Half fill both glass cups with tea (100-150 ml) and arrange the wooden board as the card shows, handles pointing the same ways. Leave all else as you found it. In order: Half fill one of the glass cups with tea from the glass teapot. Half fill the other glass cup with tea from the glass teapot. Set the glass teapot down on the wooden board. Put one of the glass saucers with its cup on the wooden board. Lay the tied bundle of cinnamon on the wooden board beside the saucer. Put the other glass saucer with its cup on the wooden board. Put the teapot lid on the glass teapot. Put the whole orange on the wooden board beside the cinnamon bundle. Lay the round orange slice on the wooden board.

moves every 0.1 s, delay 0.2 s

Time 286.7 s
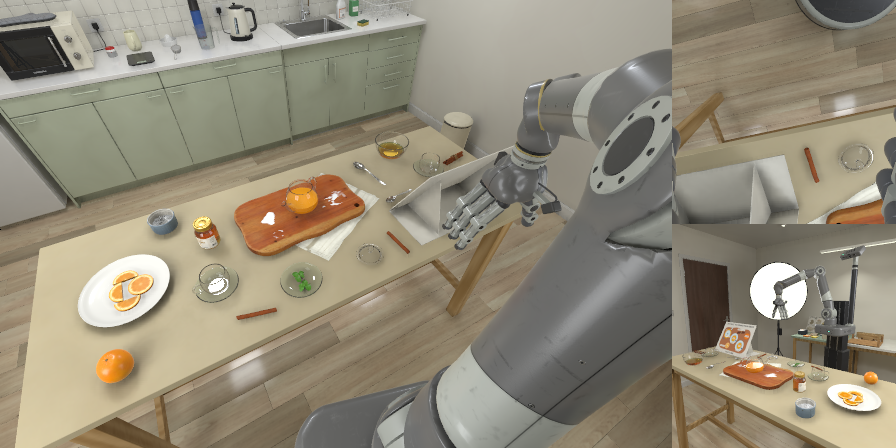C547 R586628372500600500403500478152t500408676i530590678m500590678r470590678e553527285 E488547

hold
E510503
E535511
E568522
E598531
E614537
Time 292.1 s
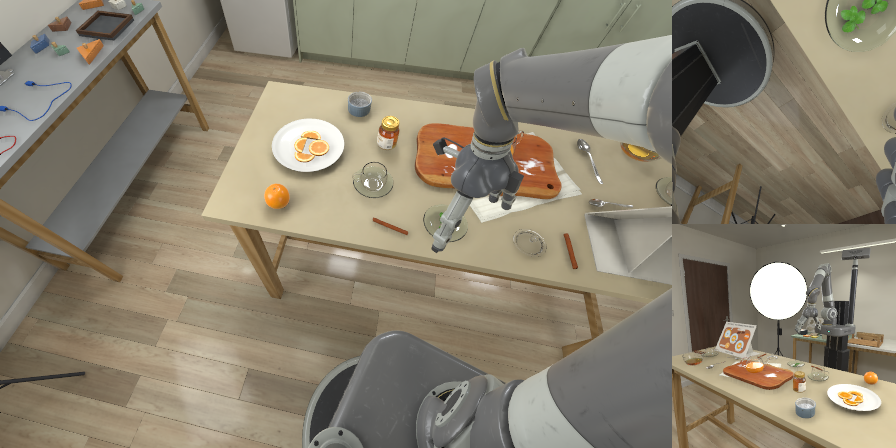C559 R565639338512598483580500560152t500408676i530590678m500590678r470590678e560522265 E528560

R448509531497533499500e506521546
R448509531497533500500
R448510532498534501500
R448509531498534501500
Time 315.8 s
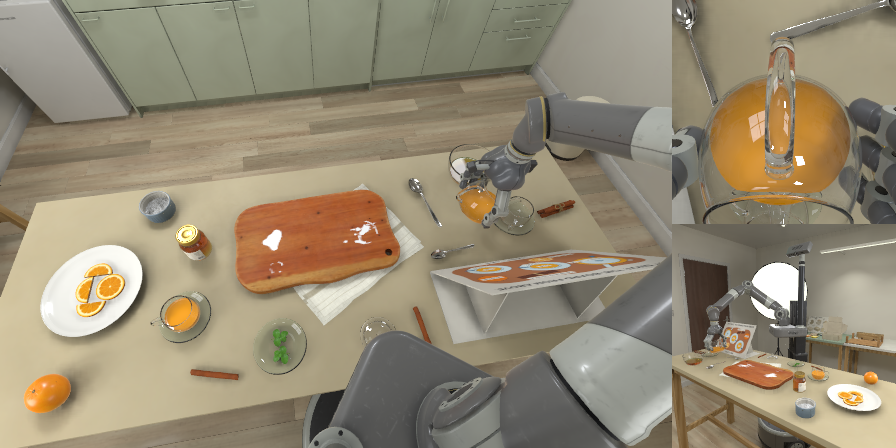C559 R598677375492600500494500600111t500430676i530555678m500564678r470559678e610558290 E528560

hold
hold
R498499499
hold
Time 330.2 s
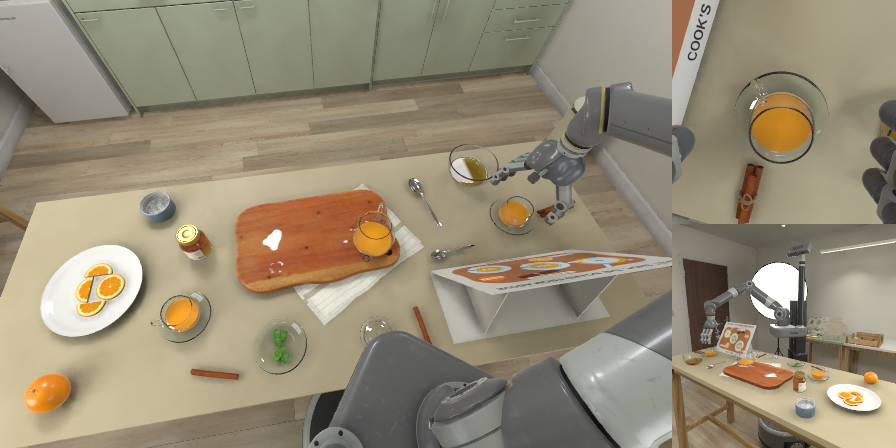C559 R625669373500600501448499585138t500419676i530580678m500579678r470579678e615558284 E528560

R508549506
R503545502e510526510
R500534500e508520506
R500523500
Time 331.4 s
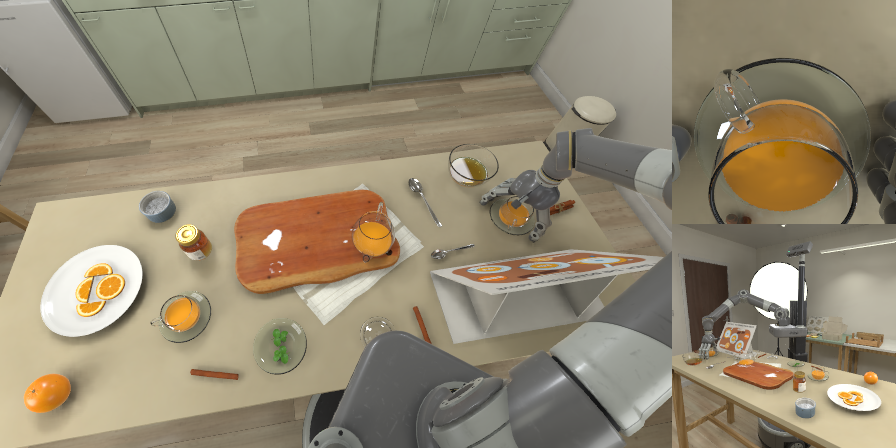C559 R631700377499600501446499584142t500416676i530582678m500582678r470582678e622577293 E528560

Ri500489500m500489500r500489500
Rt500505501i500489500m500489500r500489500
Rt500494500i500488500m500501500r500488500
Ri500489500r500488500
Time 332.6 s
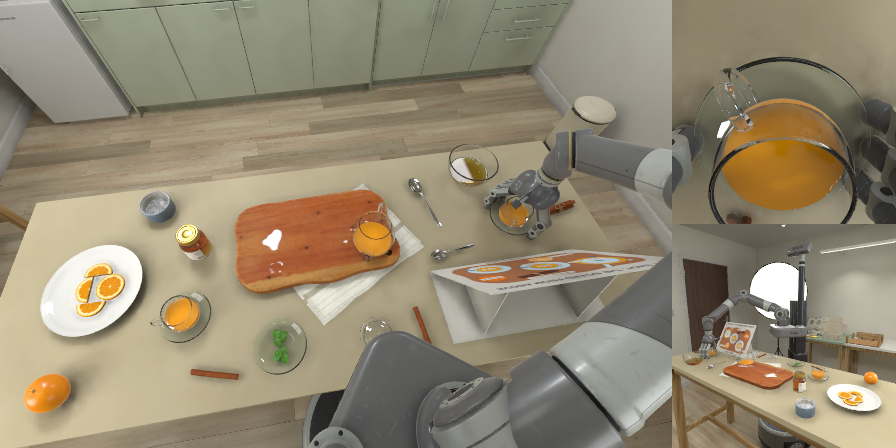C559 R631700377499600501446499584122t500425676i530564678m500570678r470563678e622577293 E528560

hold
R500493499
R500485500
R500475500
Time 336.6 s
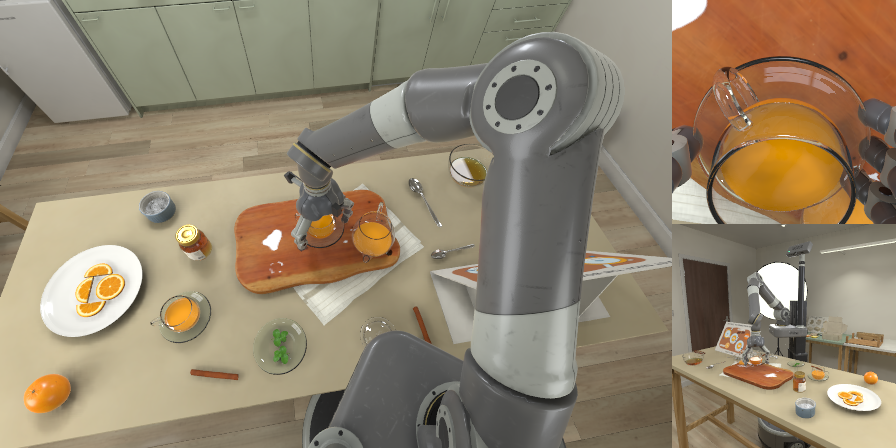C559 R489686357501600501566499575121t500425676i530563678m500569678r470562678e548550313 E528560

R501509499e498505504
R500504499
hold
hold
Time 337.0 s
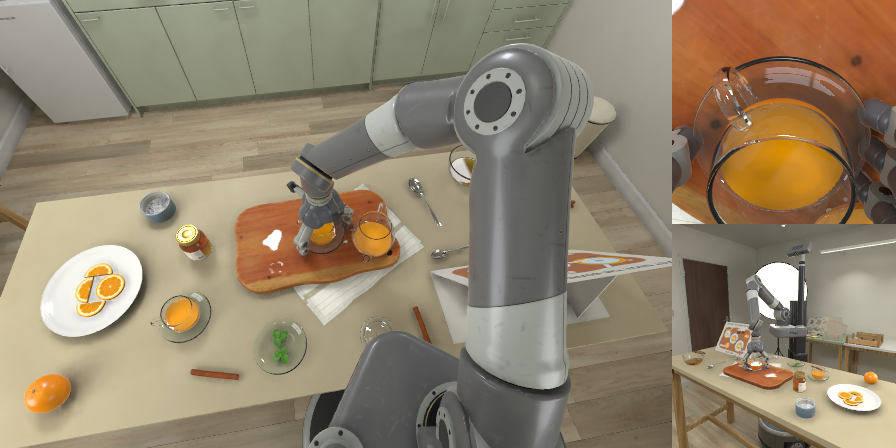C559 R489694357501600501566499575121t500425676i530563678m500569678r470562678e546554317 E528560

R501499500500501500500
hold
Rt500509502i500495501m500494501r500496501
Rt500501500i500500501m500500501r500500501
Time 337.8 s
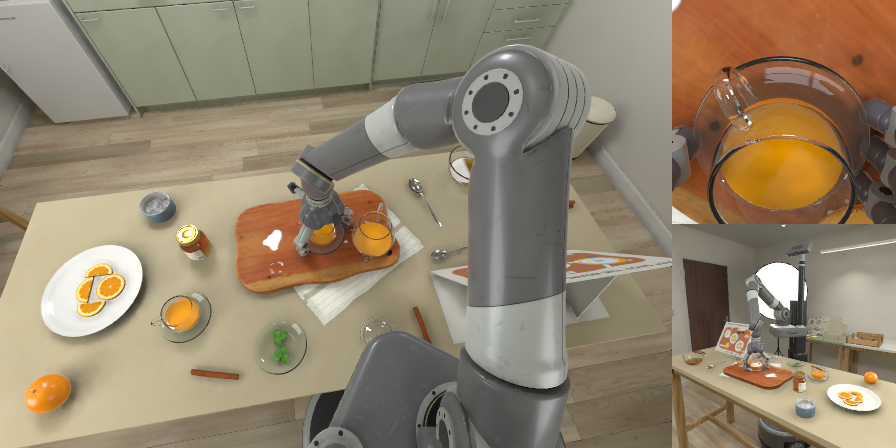C559 R489694357501600501567499575124t500424675i530565678m500571678r470563678e546554317 E528560

Rt500492500i500514500m500509500r500515500
Rt500497501m500505500
Ri500504500
hold
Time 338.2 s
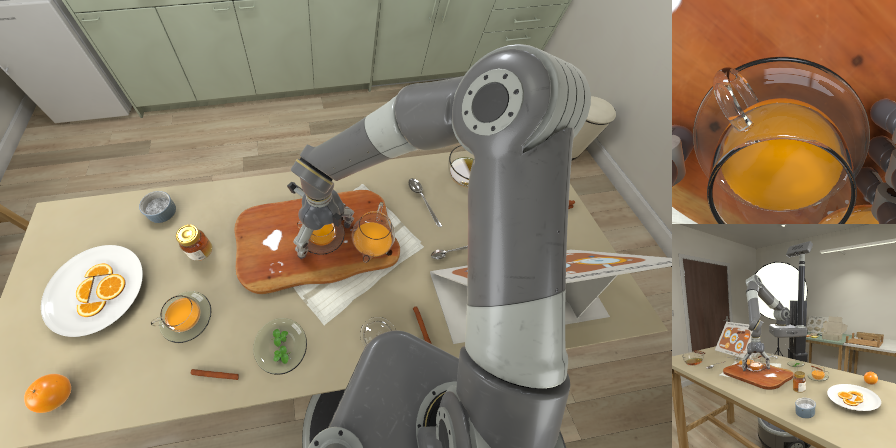C559 R489694357501600501567499575137t500417675i530575678m500578678r470575679e546554317 E528560

Rt500501500
Rt500501500
R500494500
R500483500
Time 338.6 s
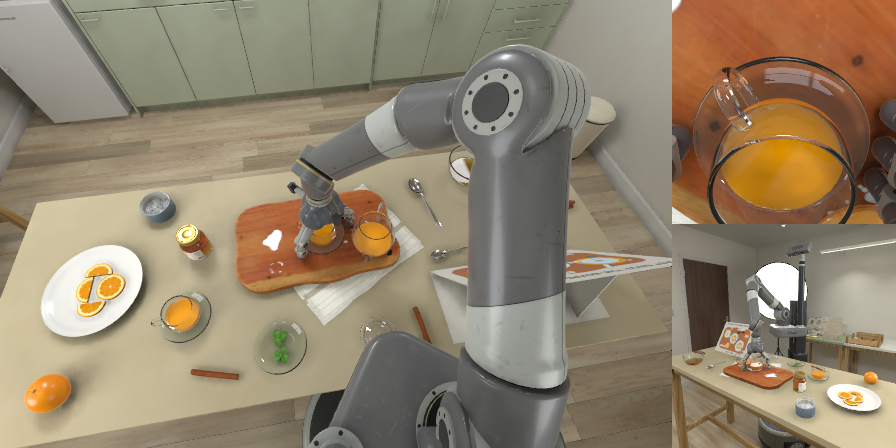C559 R489694357500600501567499575139t500417676i530580678m500580678r470580678e546554317 E528560

R501468500
R501454500
R509448503500503500500
R522449509500507500500e519477474
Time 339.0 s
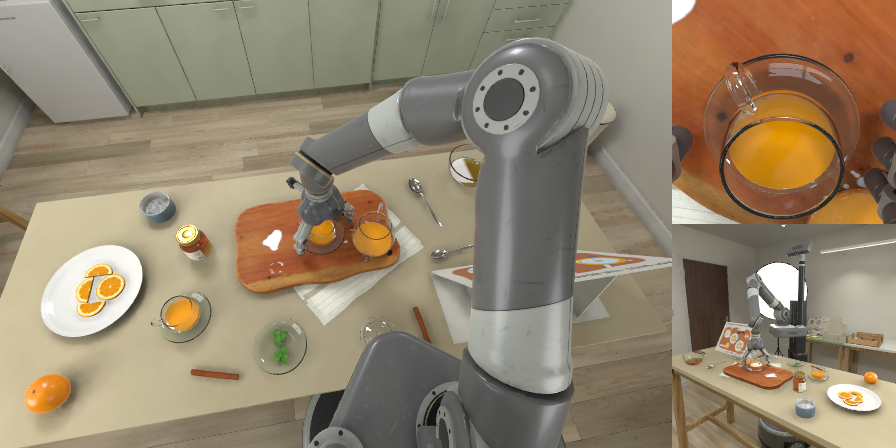C559 R490687357500600501567499575139t500418676i530580678m500580678r470580678e548550313 E528560

R538457516499512500500e523483477
R553468521499517500500e523487480
R561478523499520500500
R565486523499521500500
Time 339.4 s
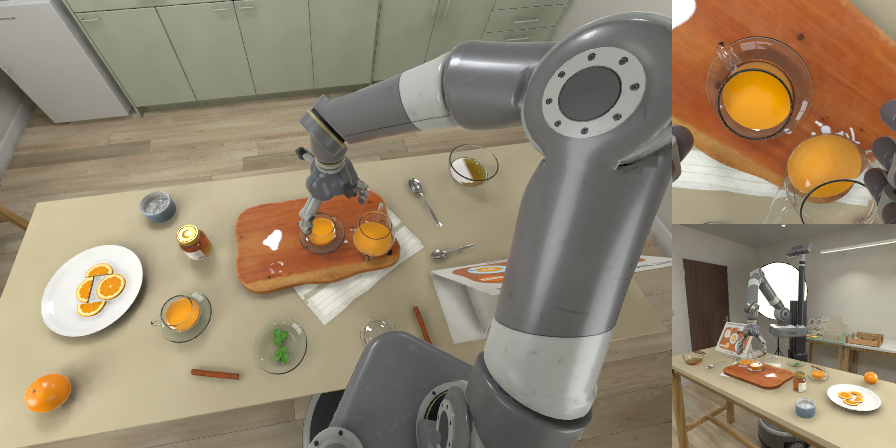C559 R499665361501600502574498567139t500418676i530580678m500580678r470580678e555539302 E528560

R566492523499521500500
R567496521499521500500
R567499520500521499500
R567500518500522499500e521506500
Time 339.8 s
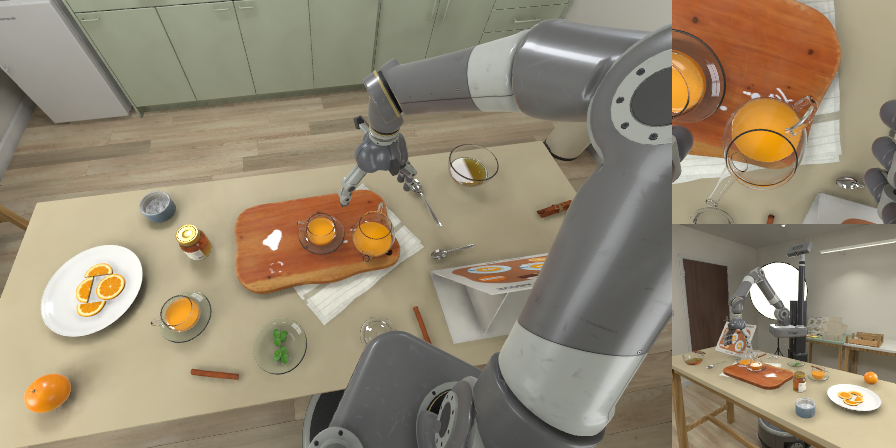C559 R527658371500600501591500541139t500418676i530580678m500580678r470580678e564536296 E528560

R567500516500522500500
R569500515500521500500
R569500513500521499500
R568500512500522499500
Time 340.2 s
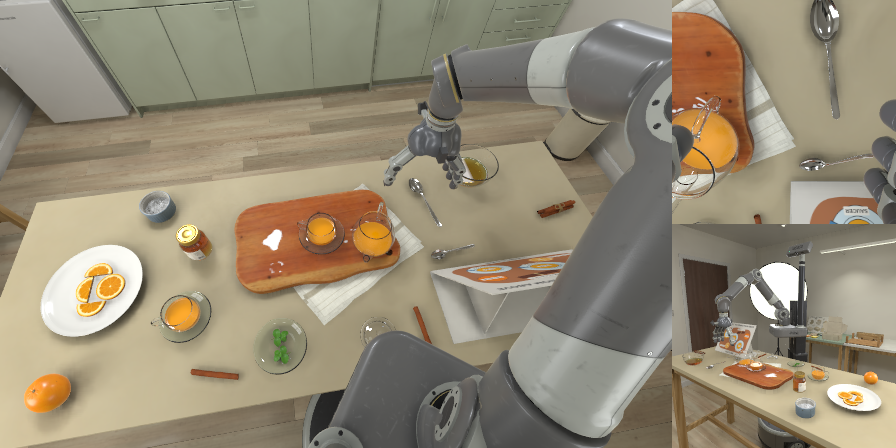C559 R556657380500600500600500508139t500418676i530580678m500580678r470580678e574539296 E528560

R568500511501522499500e522512503
R569500509501521500500
R570500507500521500500
R569500506500521499500
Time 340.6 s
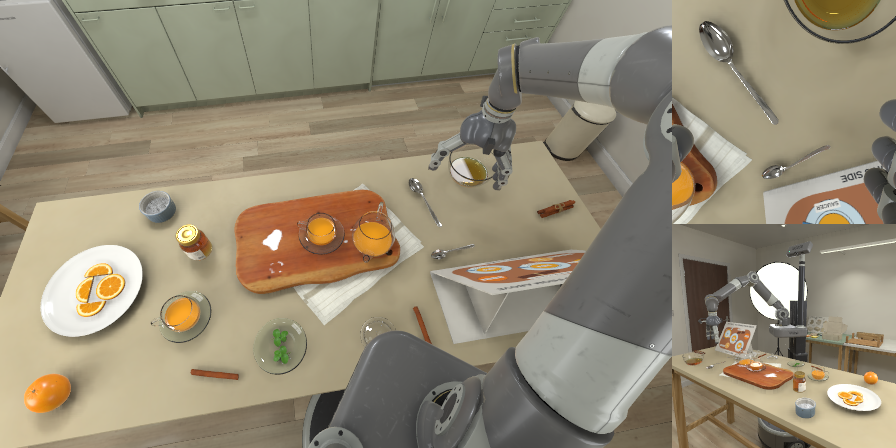C559 R587657385501600500597499475139t500418676i530580678m500580678r470580678e583543297 E528560

R569500505501522499500
R569500503501522499500
R570502501500521500500e525527507
R570504500500521500500e526531508
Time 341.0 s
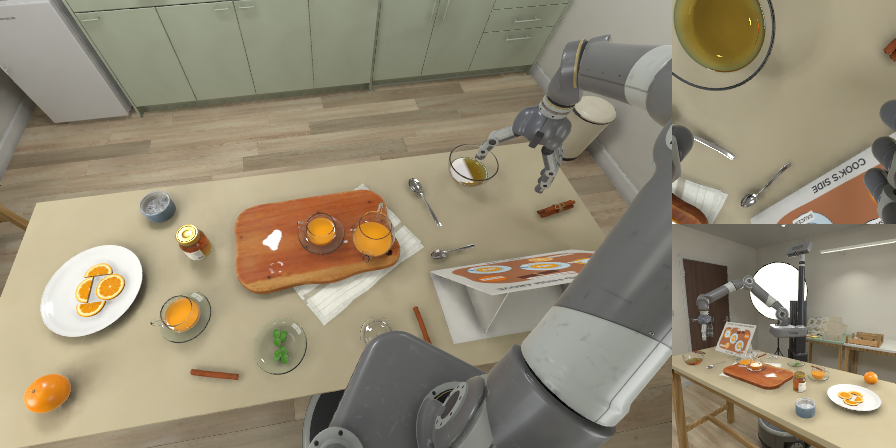C559 R618657388500600500583500444139t500418676i530580678m500580678r470580678e592551300 E528560

R569506499501521499500e524534509
R566509497501520499500e523539510
R560514496500518499500e522545511
R551520496500515499500
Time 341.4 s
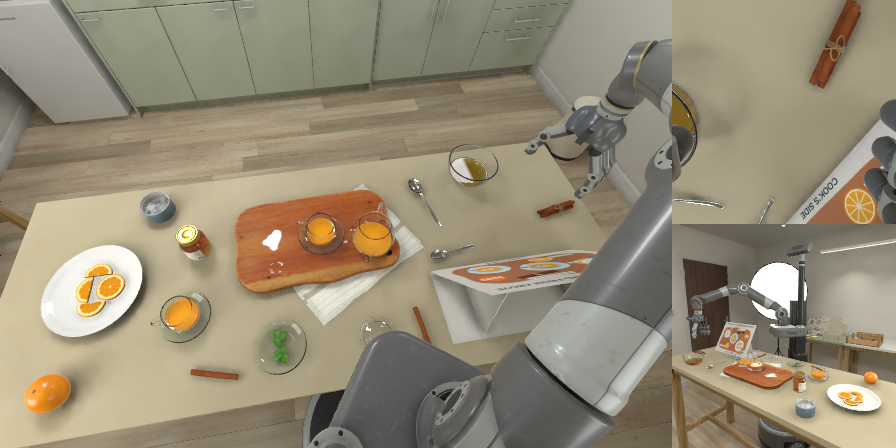C559 R649659389499600500560500420139t500418676i530580678m500580678r470580678e603565305 E528560

R541524498501512499500
R525523498501508499500
R511520499
R504511500500501499500
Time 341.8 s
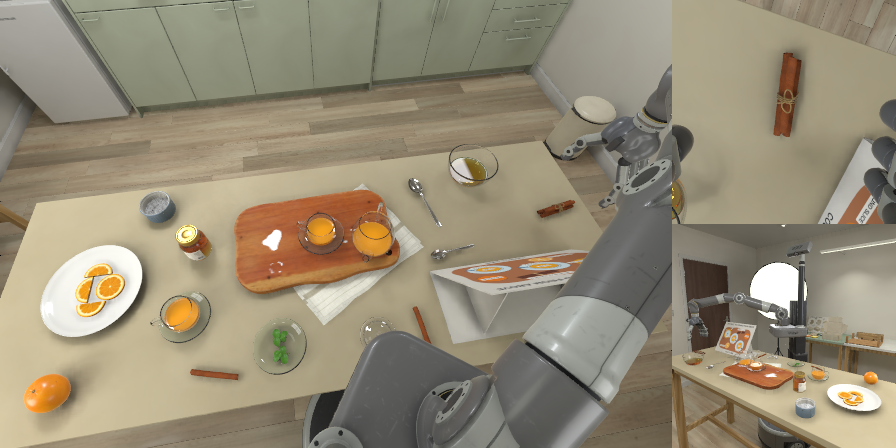C559 R672667387500600500539500408139t500418676i530580678m500580678r470580678e612587310 E528560

hold
hold
hold
Ri500501500
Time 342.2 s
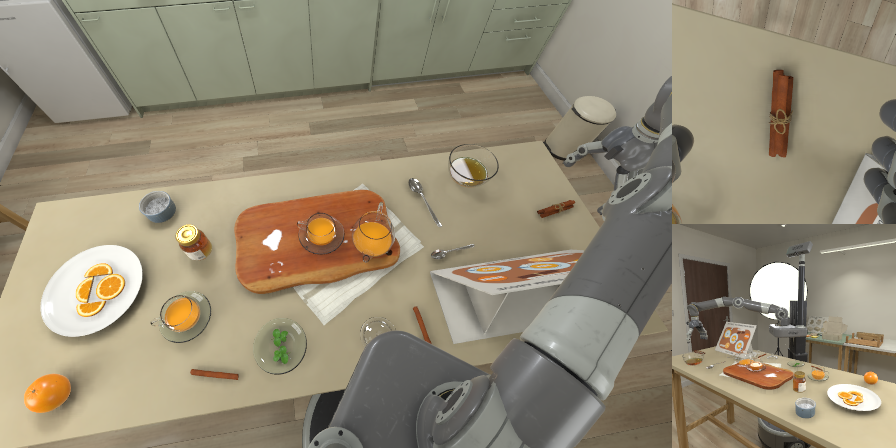C559 R675673387500600500536500407139t500418676i530580678m500580678r470580678e613592310 E528560

Rt500498500i500509498m500502500r500509498
Rt500495500i500519494m500505500r500519494
Rt500492500i500532487m500508500r500533487
Rt500494501i500530485m500508500r500530485
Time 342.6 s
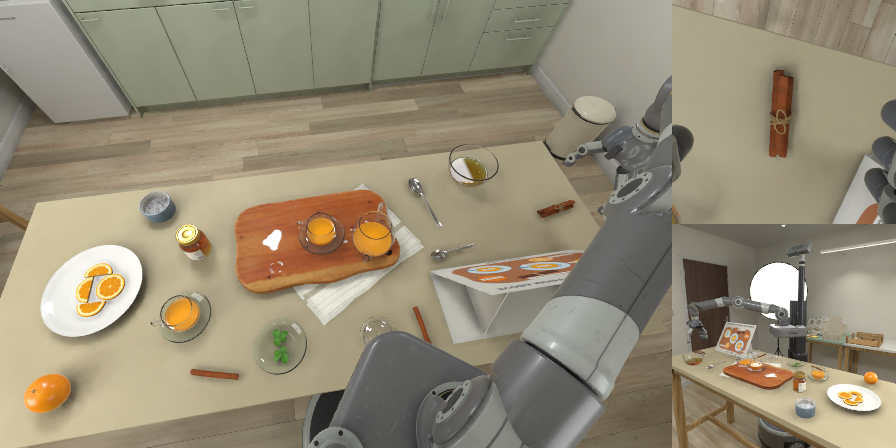C559 R675672387500600500536500407140t500417676i530582678m500580678r470582678e613592310 E528560

Rt500494500i500521487r500521487
Rt500497500i500511493r500512491
Ri500507495r500507494
Ri500505496r500504497
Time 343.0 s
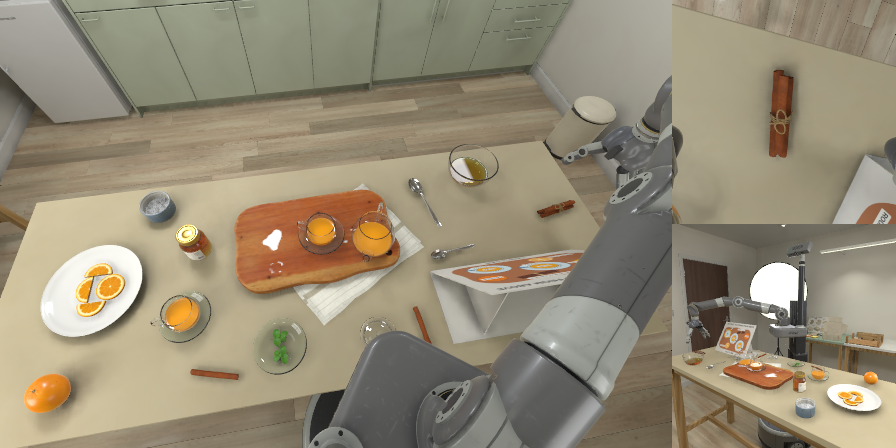C559 R675672387500600500536500407152t500409676i530617663m500590678r470617663e613592310 E528560

R500501500t500505500m500494500r500502498
R499503500t500512500m500488500
R498506500m500488500
R497509499t500510499m500489500
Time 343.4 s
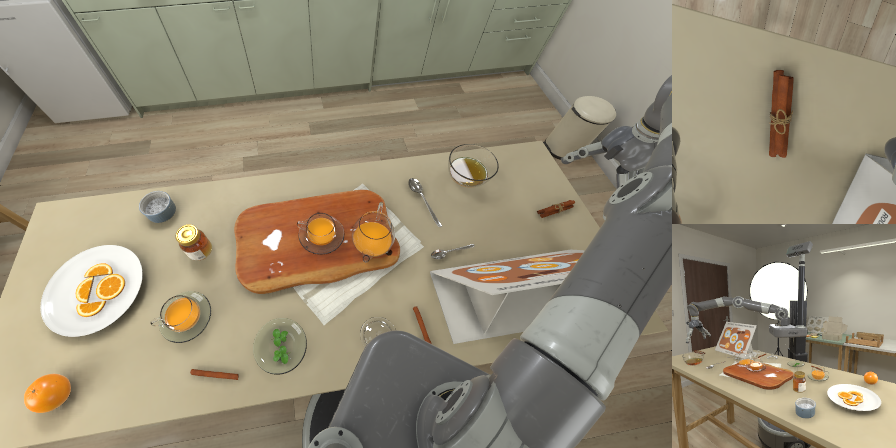C559 R675672387500600500536500407152t500409676i530624657m500589678r470624657e613592311 E528560

R496511499500501500500t500508499m500489500
R495514499t500507500m500489500
R494517499t500507500m500489500
R494521498501501500500t500507500m500489500
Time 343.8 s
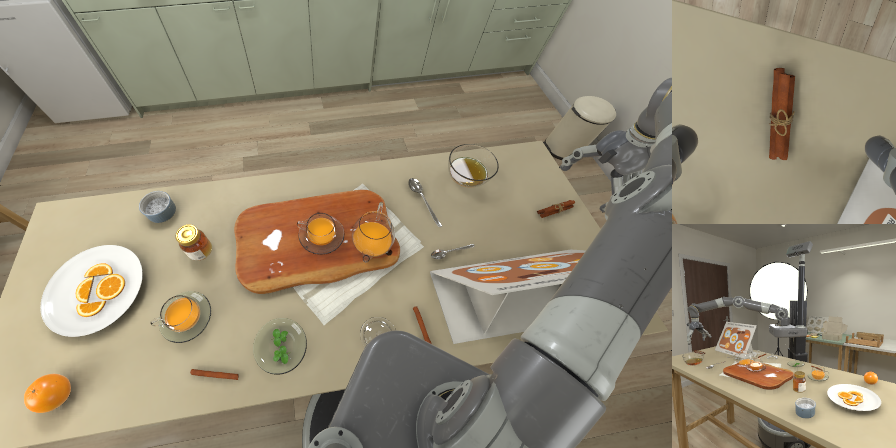C559 R674676387500600500535500406127t500422676i530625657m500573678r470624657e613591310 E528560

R494523498t500508500m500488500
R495524498500501500500t500508500m500488500
R495525499t500508500m500488500
R496523500t500509499m500488494
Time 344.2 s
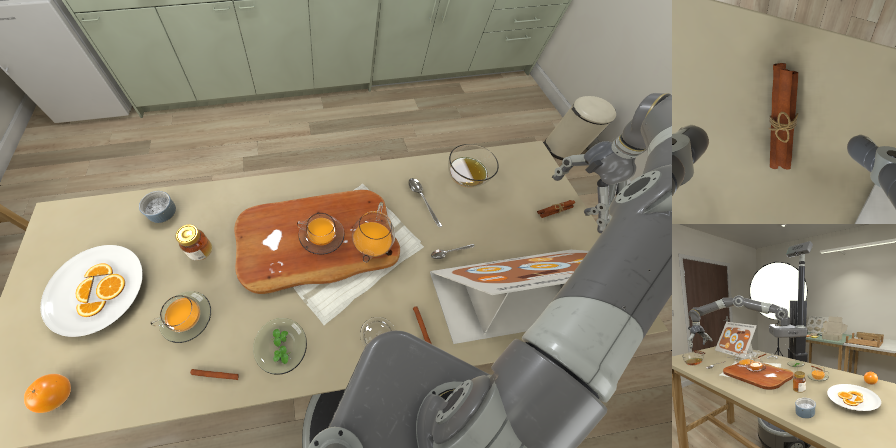C559 R671685386500600500534500406105t500430676i530625657m500558678r470624657e614590310 E528560

R498519500t500509500m500488489
R500516499t500510500m500487484
R500514499t500510500m500489488
R500511500t500510498m500497493
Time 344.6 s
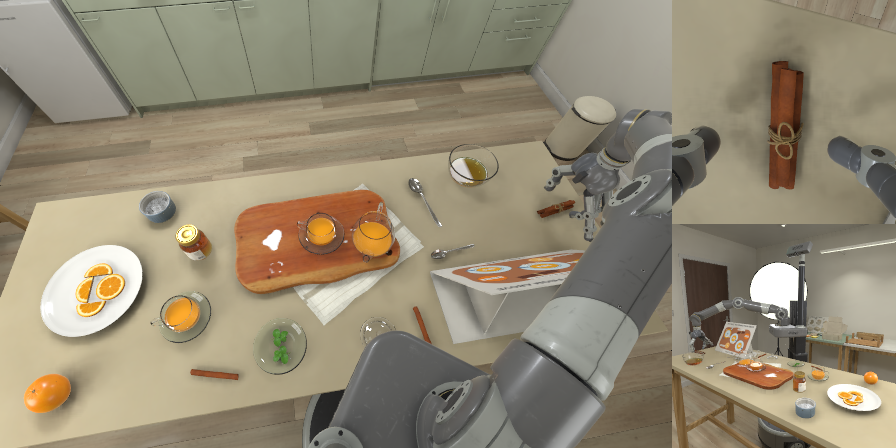C559 R669695386500600500534500406079t500440676i530625657m500542672r470624657e614594311 E528560

R500509500t500511492m500498498
R500507500t500512487
R500507499t500513484m500498500
R500505500t500510491i500499501m500498499
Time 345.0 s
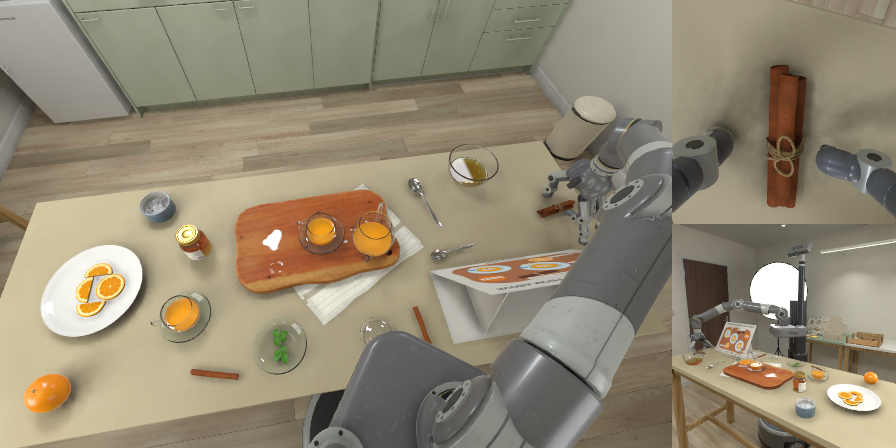C559 R670700386500600500534500406058t500452674i530625657m500533660r470624657e614597311 E528560

R500503500t500501502i500497503m500494498r500498502
R500503500t500495504i500499500m500499500r500501500
R500503500t500500497m500501501
Rt500503495i500501499
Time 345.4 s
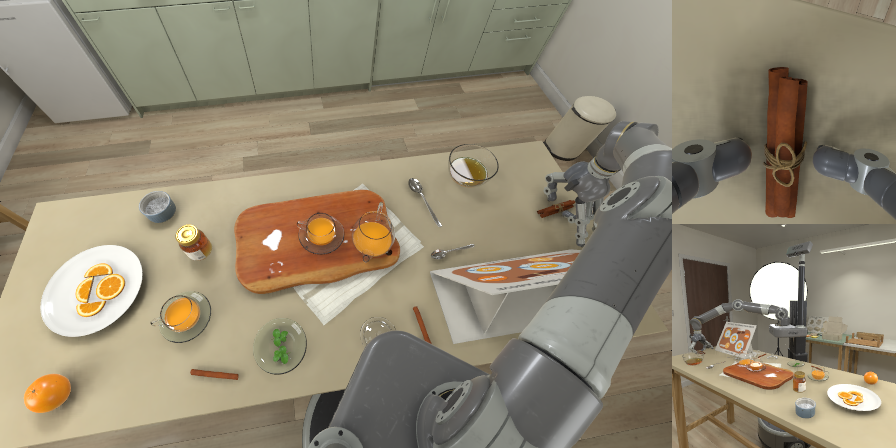C559 R670703385500600500534500406041t500465661i530624657m500529659r470624657e614599311 E528560

Rt500504496
Rt500501500m500498499r500499501
Rt500504498i500500499m500492497r500496504
Rt500506500i500503497m500495500r500499500
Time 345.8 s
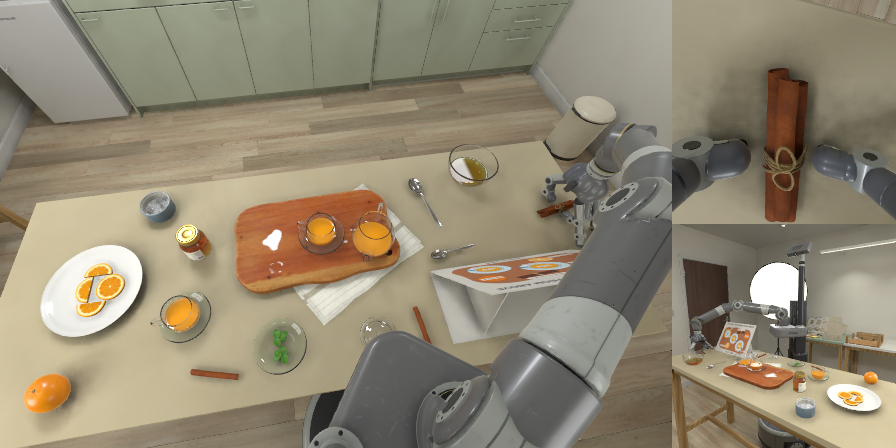C559 R669704385500600500534500406041t500465658i530621660m500530660r470625656e614599311 E528560

Rt500506500m500496501
Rm500497501r500502498
Rt500503500m500496500
Rt500504500m500495500
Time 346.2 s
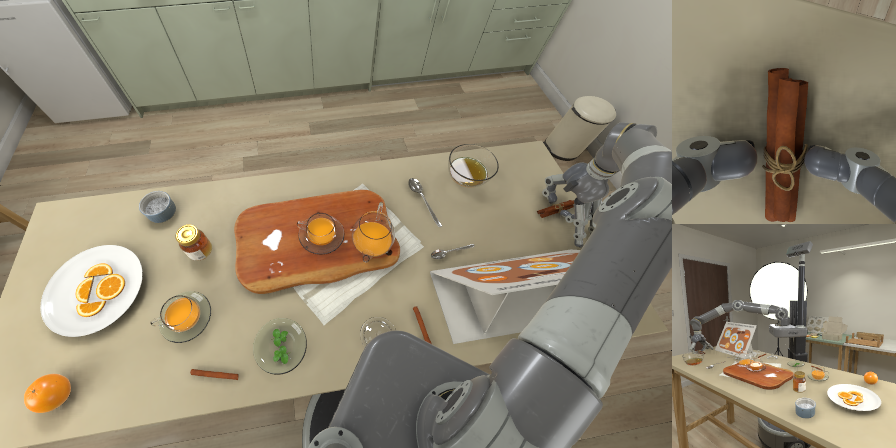C559 R669704385500600500534500406031t500470658i530620661m500524660r470623658e614599311 E528560

Rt500504500m500496501
Rt500504500m500496501
Rt500504500m500495500
Rt500504500m500494500
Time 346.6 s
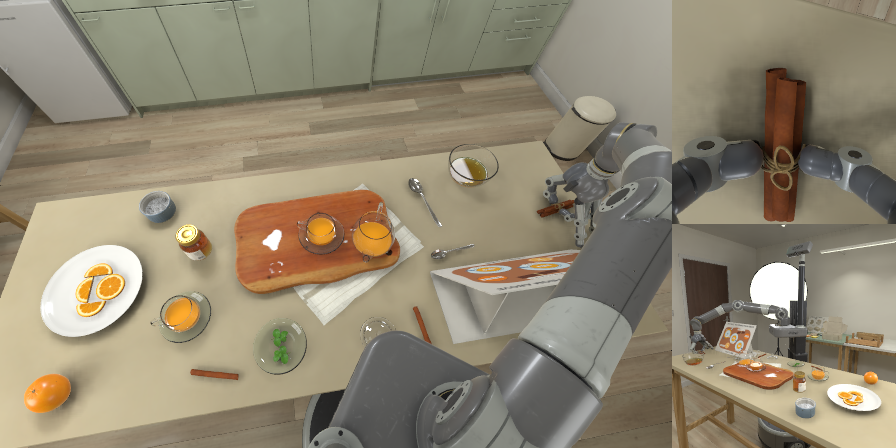C559 R669704385500600500534500406022t500474658i530621660m500519660r470625657e614599311 E528560

Rt500501498i500503497m500497498r500499501
Rt500502498i500500499m500495497r500495505
Rt500502497i500498502r500493506
Rt500505498i500497503m500493497r500493506
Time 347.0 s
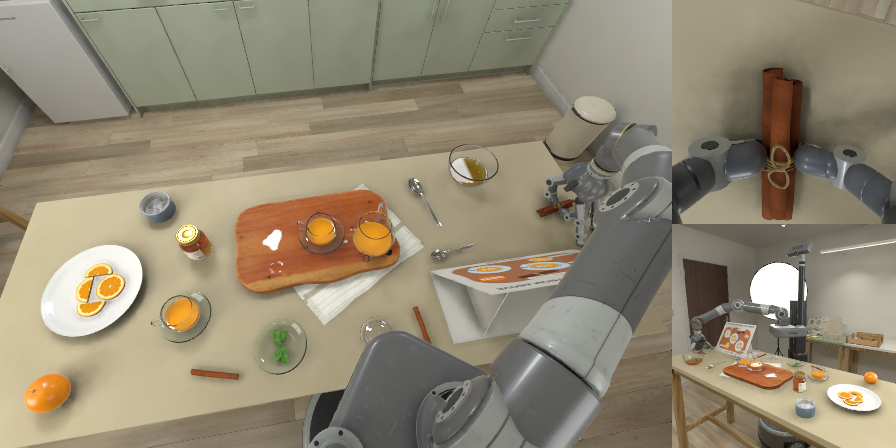C559 R670703386500600500534500406018t500476659i530621660m500517661r470624657e614599311 E528560

Rt500506498i500496503m500492497r500492506
Ri500495504r500492506
Ri500494504m500491496r500492506
Rt500506497i500494504r500492505
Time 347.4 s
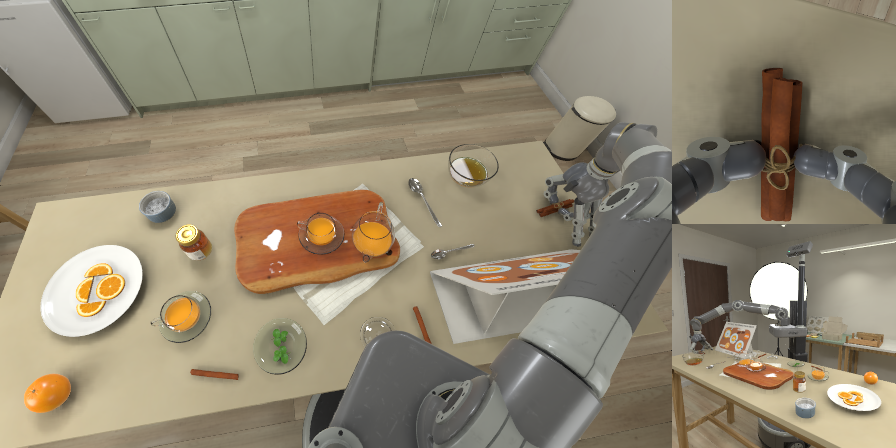C559 R670703386500600500534500406018t500475658i530616664m500517660r470616664e614599311 E528560

R500499500
R500494501i500492505r500493504
R499487500501501500500i500492505r500492505e503489495
R497476497501502500500i500493504r500492505
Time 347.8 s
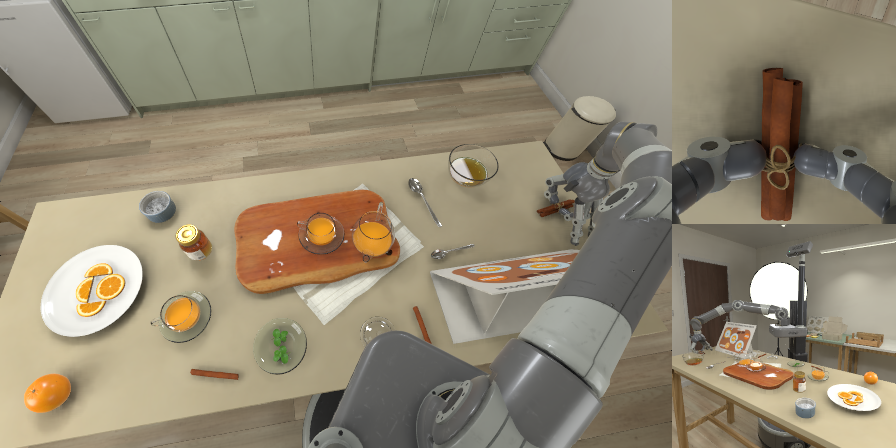C559 R670703385500600500534499406018t500476658i530611668m500517661r470610668e614599312 E528560

R494464493500503500500i500495503r500493504
R487455486500506500500e496451483
R480450480500510500500i500497502e493441476
R476446474500512501500
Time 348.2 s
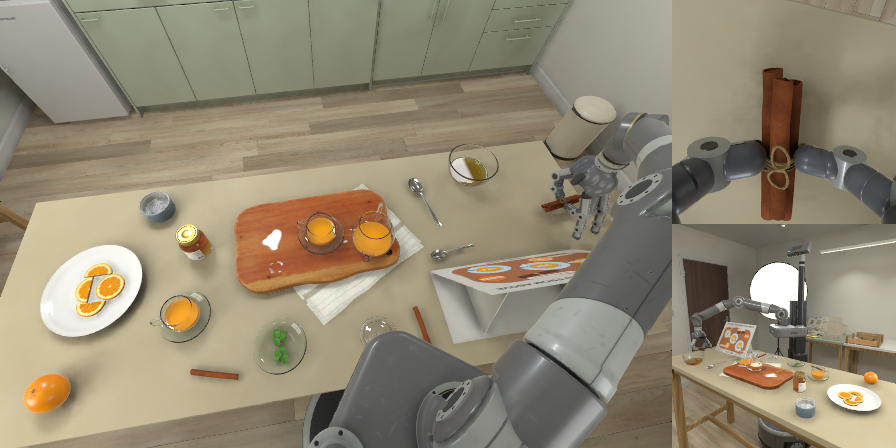C559 R668693384500600500531500405018t500476658i530603673m500517661r470601674e614589309 E528560

R473445470500513501500
R471446468499514501500i500501499r500499500
R469445467499515501500
R469445466499516501500i500500499r500498500
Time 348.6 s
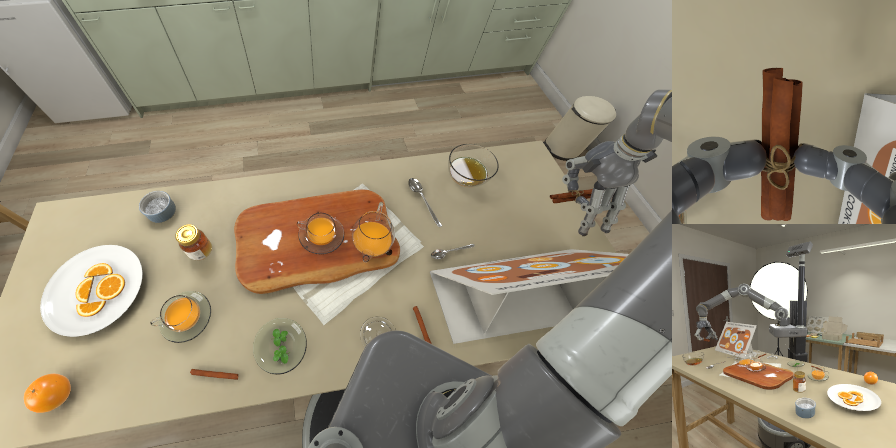C559 R658670373501600502514501401018t500476658i530600675m500517661r470599675e608561296 E528560

R469446466498516501500i500498501r500497501e467457468
R468446466498516501500i500496501e465462467
R469447466499516501500
R470450467499515502500i500497501
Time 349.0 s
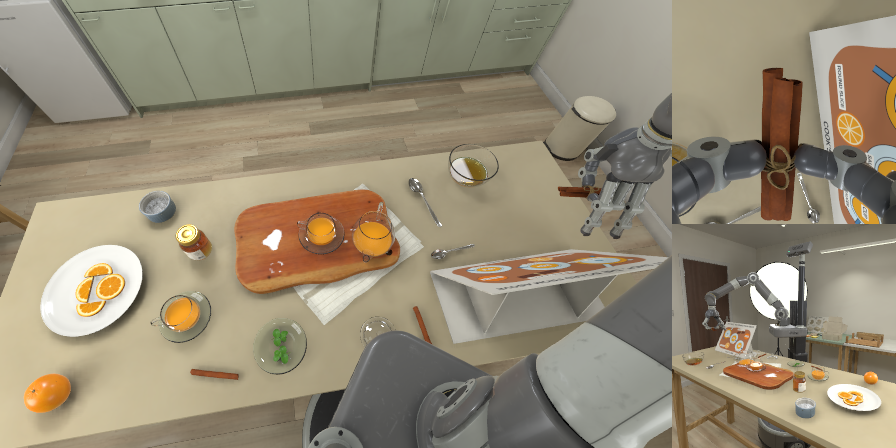C559 R645646358501600501490502400018t500476658i530600674m500517661r470596676e593539282 E528560

R473454471499513502500
R479464478499510501500
R486476485498507501500
R493487493
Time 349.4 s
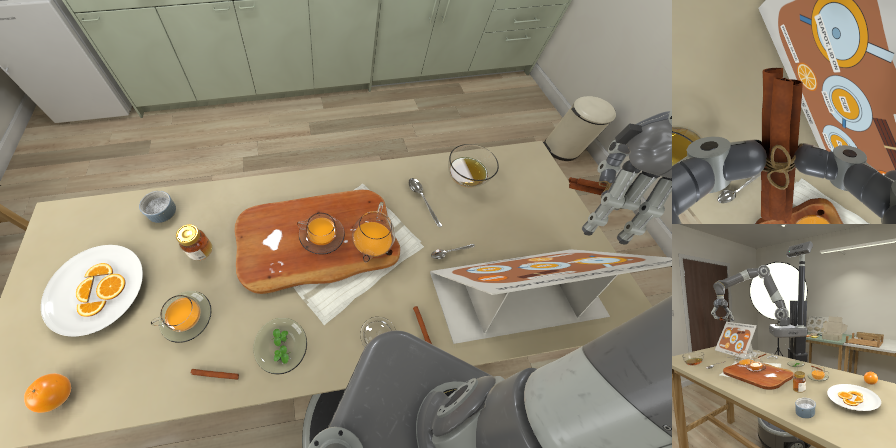C559 R632624344501600502468502405018t500476658i530596676m500517661r470595676e576525267 E528560

R498496499499501501500
hold
hold
hold
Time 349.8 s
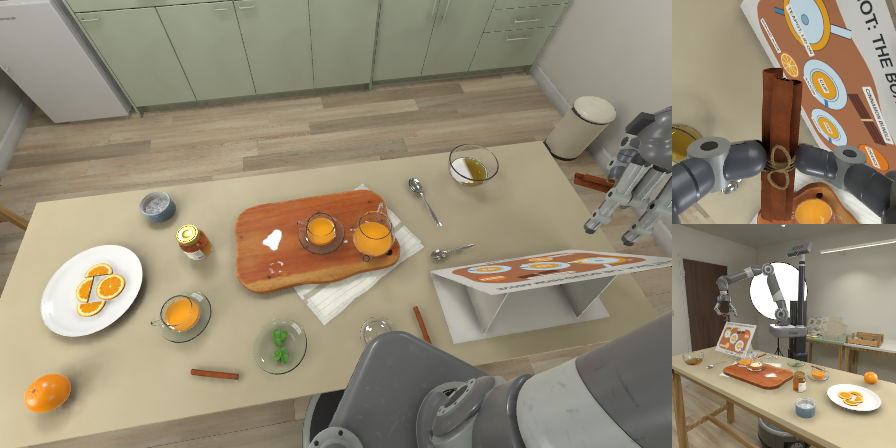C559 R628618340501600501462501408018t500476658i530595676m500517661r470595676e570523263 E528560

B497500498
B490500496
B481500493
B472500490
